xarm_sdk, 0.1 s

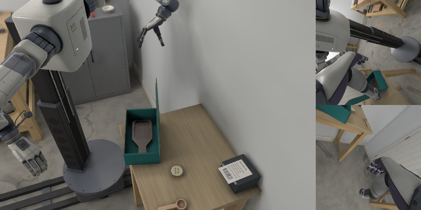R 51 -447 99, 0 -13 -99, 95 -32 5, 60, tips 15 9 124, 21 85 125, 4 84 125, -13 85 122, -28 87 109. L 401 207 304, 14 -45 -88, 97 25 3, 96, tips 15 12 123, 21 -106 124, 4 -106 125, -13 -107 122, -28 -104 102. Base. Camera 638 -912 989, -13 70 -70, 98 18 0
right.set_servo_cartesian([51.1, -446.8, 99.4, 177.4, 7.0, 71.1])
right.set_gripper_position(534)
right.move_thumb(14.7, 9.2, 124.4)
right.move_index(20.9, 84.8, 125.4)
right.move_middle(3.7, 84.4, 125.5)
right.move_ring(-13.0, 85.4, 121.7)
right.move_little(-28.1, 87.1, 108.9)
left.set_servo_cartesian([401.1, 206.8, 303.8, 178.2, 27.8, 103.5])
left.set_gripper_position(850)
left.move_thumb(15.1, 12.0, 123.1)
left.move_index(21.1, -105.7, 124.2)
left.move_middle(4.0, -106.2, 125.3)
left.move_ring(-12.5, -106.9, 121.5)
left.move_little(-28.1, -104.4, 102.2)
base.move(0.0, 0.0, 0.0)

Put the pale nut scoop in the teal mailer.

right.set_servo_cartesian([108.0, -438.9, 75.3, 175.1, 3.3, 81.9])
right.set_gripper_position(540)
right.move_thumb(14.7, 9.8, 124.3)
right.move_index(21.5, 85.2, 125.4)
right.move_middle(3.7, 84.6, 125.5)
right.move_ring(-13.0, 85.6, 121.7)
right.move_little(-27.9, 86.7, 108.9)
left.set_servo_cartesian([400.9, 206.4, 304.0, 178.2, 27.8, 103.5])
